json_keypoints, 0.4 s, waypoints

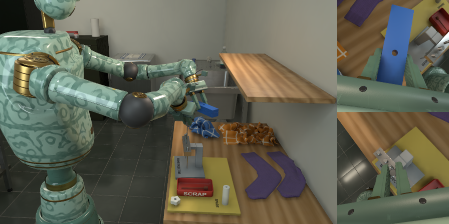R 532 -14 250, 37 47 -80, 78 -62 -1, 12. L 642 177 245, 28 -54 -80, -89 -46 0, 39. Base. Camera 312 -1067 696, 12 93 -35, 99 -13 0
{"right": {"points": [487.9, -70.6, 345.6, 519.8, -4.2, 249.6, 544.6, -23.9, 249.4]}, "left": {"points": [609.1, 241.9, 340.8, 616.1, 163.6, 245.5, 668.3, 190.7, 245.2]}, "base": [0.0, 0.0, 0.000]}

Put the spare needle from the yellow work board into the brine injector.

{"right": {"points": [487.4, -71.4, 331.1, 520.3, -5.8, 235.1, 543.1, -23.9, 234.9]}, "left": {"points": [609.3, 242.0, 340.6, 619.6, 165.4, 245.3, 665.3, 189.1, 245.1]}, "base": [-0.1, 0.1, 0.000]}
